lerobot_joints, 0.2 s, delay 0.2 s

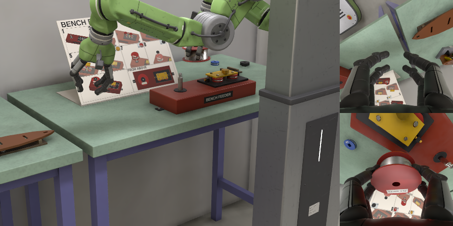R joints -23 -36 65 91 133 133 32, 407 -45 147, 21 14 -97, -55 83 0, 65, tips 18 -41 146, 18 40 146, -18 42 146, -18 -42 146. L joints 78 -50 79 84 155 132 -56, 244 480 157, 41 4 -91, 42 88 22, 30, tips 18 23 146, 18 -23 146, -18 -23 147, -18 23 147. Torso joints 800. Base. Camera -1003 1163 569, 75 -58 -33, -61 -79 0
{"right_j1.pos": -23.3, "right_j2.pos": -35.8, "right_j3.pos": 64.7, "right_j4.pos": 91.1, "right_j5.pos": 133.4, "right_j6.pos": 133.4, "right_j7.pos": 31.7, "right_grip.pos": 52, "right_thumb_x.pos": 18.5, "right_thumb_y.pos": -41.5, "right_thumb_z.pos": 146.3, "right_index_x.pos": 18.4, "right_index_y.pos": 40.0, "right_index_z.pos": 146.2, "right_middle_x.pos": -18.4, "right_middle_y.pos": 41.7, "right_middle_z.pos": 146.0, "right_ring_x.pos": -18.4, "right_ring_y.pos": -42.4, "right_ring_z.pos": 145.7, "left_j1.pos": 77.6, "left_j2.pos": -49.5, "left_j3.pos": 78.8, "left_j4.pos": 84.5, "left_j5.pos": 155.3, "left_j6.pos": 132.3, "left_j7.pos": -55.8, "left_grip.pos": 24, "left_thumb_x.pos": 18.5, "left_thumb_y.pos": 22.9, "left_thumb_z.pos": 146.1, "left_index_x.pos": 18.4, "left_index_y.pos": -23.3, "left_index_z.pos": 146.2, "left_middle_x.pos": -18.4, "left_middle_y.pos": -23.0, "left_middle_z.pos": 146.7, "left_ring_x.pos": -18.4, "left_ring_y.pos": 23.0, "left_ring_z.pos": 146.8, "t1.pos": 799.7, "forward.pos": 0.0, "left.pos": 0.0, "turn_left.pos": 0.0}

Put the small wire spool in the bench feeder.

{"right_j1.pos": -38.8, "right_j2.pos": -36.5, "right_j3.pos": 65.3, "right_j4.pos": 93.4, "right_j5.pos": 134.0, "right_j6.pos": 134.5, "right_j7.pos": 29.6, "right_grip.pos": 40, "right_thumb_x.pos": 18.1, "right_thumb_y.pos": -21.2, "right_thumb_z.pos": 143.3, "right_index_x.pos": 18.4, "right_index_y.pos": 5.7, "right_index_z.pos": 137.2, "right_middle_x.pos": -18.4, "right_middle_y.pos": 10.3, "right_middle_z.pos": 139.7, "right_ring_x.pos": -18.4, "right_ring_y.pos": -10.1, "right_ring_z.pos": 139.3, "left_j1.pos": 77.6, "left_j2.pos": -49.5, "left_j3.pos": 78.7, "left_j4.pos": 84.5, "left_j5.pos": 155.3, "left_j6.pos": 132.2, "left_j7.pos": -55.8, "left_grip.pos": 24, "left_thumb_x.pos": 18.5, "left_thumb_y.pos": 22.9, "left_thumb_z.pos": 146.1, "left_index_x.pos": 18.4, "left_index_y.pos": -22.6, "left_index_z.pos": 146.2, "left_middle_x.pos": -18.4, "left_middle_y.pos": -22.3, "left_middle_z.pos": 146.2, "left_ring_x.pos": -18.4, "left_ring_y.pos": 23.1, "left_ring_z.pos": 146.9, "t1.pos": 800.0, "forward.pos": 0.1, "left.pos": 0.0, "turn_left.pos": 0.0}
